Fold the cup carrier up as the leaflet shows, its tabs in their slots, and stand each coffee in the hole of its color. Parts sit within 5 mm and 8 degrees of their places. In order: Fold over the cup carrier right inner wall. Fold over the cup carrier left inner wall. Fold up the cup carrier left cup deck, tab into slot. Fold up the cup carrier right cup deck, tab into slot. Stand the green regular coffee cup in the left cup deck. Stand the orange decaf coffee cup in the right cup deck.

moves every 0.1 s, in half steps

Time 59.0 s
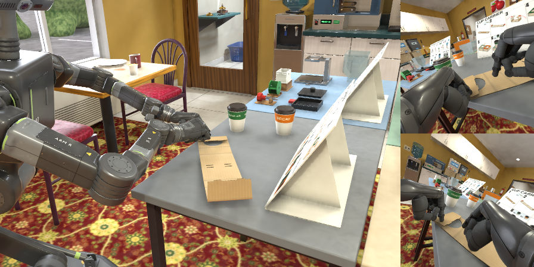C523 R495629536536578551575443533000t521544581i518547624m506543575r490540566l478539560e442603426 L493637557549580466413546485000t521456580i517453624m506457575r490460566l477461560e387592616

Ri500501500 L497506501
L497504501
L498492504i500501500
R499498497i500499500 L499480508i499497501
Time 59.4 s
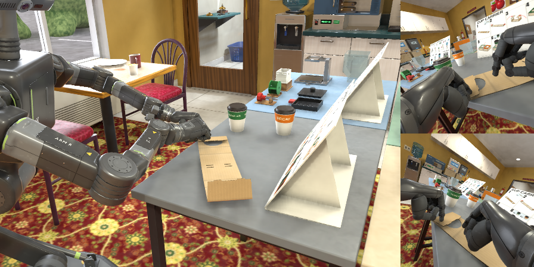C523 R495629536536578551575443533000t521544581i518548624m506543575r490540566l478539560e443603426 L493637558548581466412545485000t521456580i517451625m506457575r490460566l477461560e387591616

Ri500498500 L498470514i499499500
Ri500499500 L497470516i500502499
Ri500501500 L497472521
L497476527
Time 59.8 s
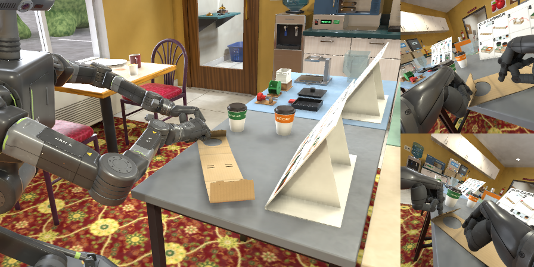C523 R495629536536578551575443533000t521544581i518547624m506543575r490540566l478539560e442603425 L493632561548581466412545484000t521456580i518454624m506457575r490460566l477461560e386587618

L496478529i500499500
Ri499502501 L496478529
Ri499502501 L497480527
L496484529
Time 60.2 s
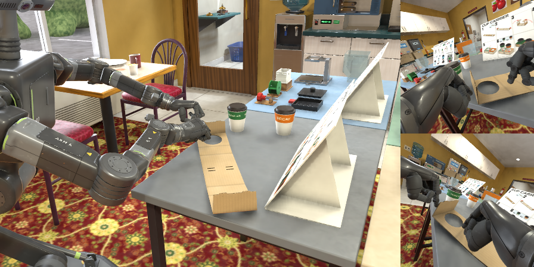C523 R495629536536578551575443533000t521544581i517547624m506543575r490540566l478539560e442603425 L493628567548581466412545485000t521456580i518455623m506457575r490460566l477461560e383582620

L497490531
L497494531
L497498521
hold
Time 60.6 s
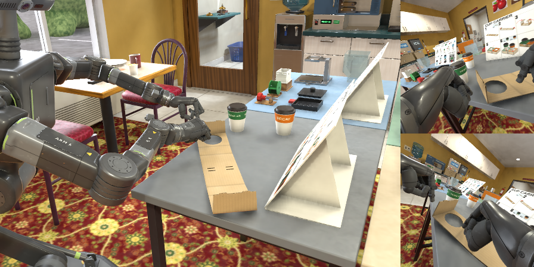C523 R495629536536578551575443533000t521544581i517547624m506543575r490540566l478539560e442603425 L492627573548581466412545485000t521456580i518455623m506457575r490460566l477461560e381580621

L498498499
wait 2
R497502492503502499500 L497510492
R498508486507506499500 L496524485500498500500
R499514478512508499500 L495540478e510526491
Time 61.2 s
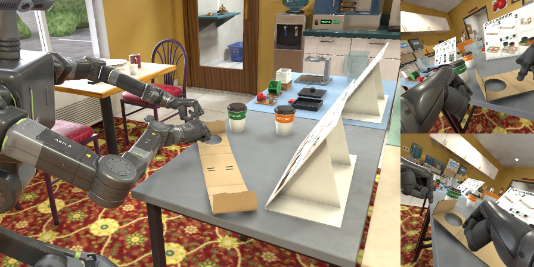C523 R495630535537577552576442531000t521544581i517547624m506543575r490540566l478539560e441605424 L492629572548581466412545484000t521456580i518455623m506457575r490460566l477461560e381582621

R498516475512508499500 L495542476500496500500
R497514477512508499500 L495540476
R497510483509506500500 L497530477
R498514490 L498516479
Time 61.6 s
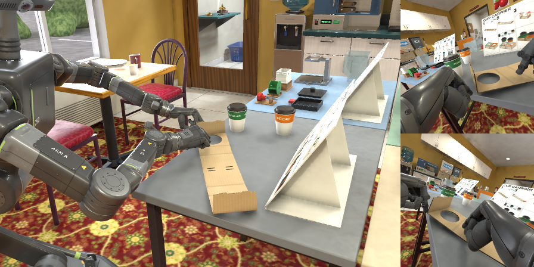C523 R495633531540573556577440523000t521544581i517547624m506543575r490540566l478539560e437611422 L491637568548581467412545483000t521456580i518455623m506457575r490460566l477461560e383587619

R499518497 L500506480
R498520499 L501500483
R497516501 L500498485
R498512499 L499494488
